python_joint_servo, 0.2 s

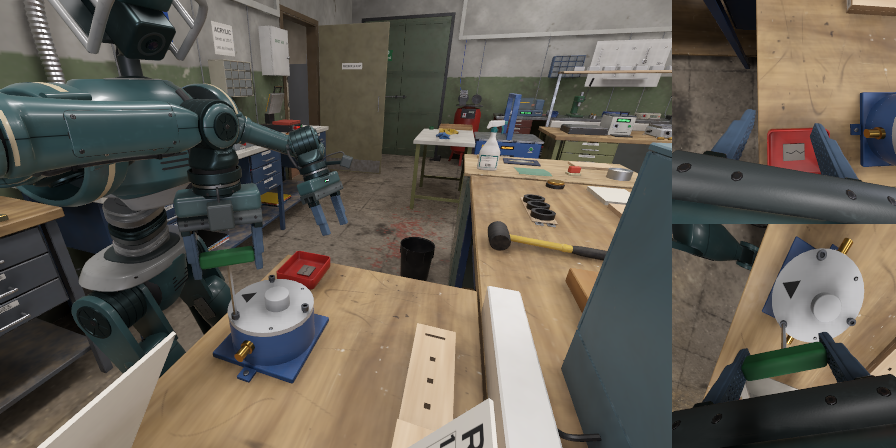R joints 113 66 -106 136 -80 88 -51, 313 -234 187, 0 -1 -100, 87 49 -1, 79. L joints 63 33 -68 122 -126 93 55, 429 64 133, 37 -17 -91, -41 -91 0, 66. Torso joints 440. Base. Camera 545 -623 443, -15 90 -40, 99 16 0
right.servo_j([1.974, 1.144, -1.848, 2.371, -1.395, 1.532, -0.886])
right.gripper.move(0.079)
left.servo_j([1.105, 0.579, -1.186, 2.131, -2.199, 1.628, 0.955])
left.gripper.move(0.066)
torso.move(0.440)
base.move(0.000, 0.000, 0.000)

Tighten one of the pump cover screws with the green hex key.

right.servo_j([2.003, 1.143, -1.881, 2.369, -1.386, 1.512, -0.414])
right.gripper.move(0.070)
left.servo_j([1.105, 0.579, -1.185, 2.131, -2.198, 1.629, 0.955])
